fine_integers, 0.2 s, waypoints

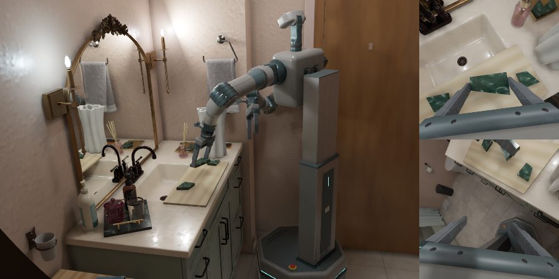R 170 253 185, -35 41 -84, 75 -42 -52, 128. L 304 553 86, 33 7 -94, 20 -98 0, 108. Base. Camera -1256 1881 958, 70 -63 -34, -69 -72 -6
16954,25259,18461,-22592,-12418,1525,12800,30385,55259,8586,-30451,-3125,-5304,10838,0,0,0

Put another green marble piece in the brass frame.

16993,25262,18453,-22591,-12419,1531,12800,37322,56908,10544,-30277,-3592,-5334,9832,-7,1,1
